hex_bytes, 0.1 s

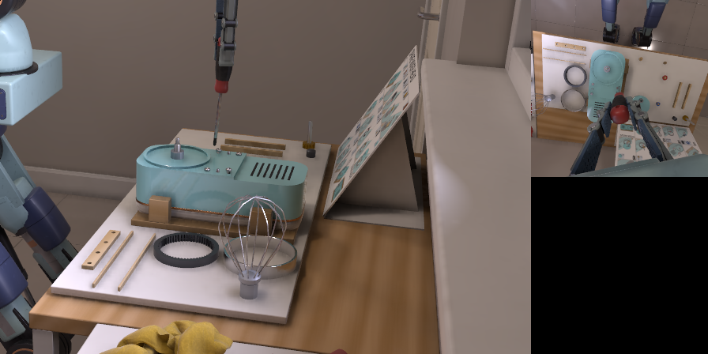R -53 335 1500, -1 100 1, -26 -1 97, 31. Base. Camera 1366, 2 35 93, 100 -6 0

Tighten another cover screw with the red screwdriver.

7F67FF8018097FC57BD7E800800800
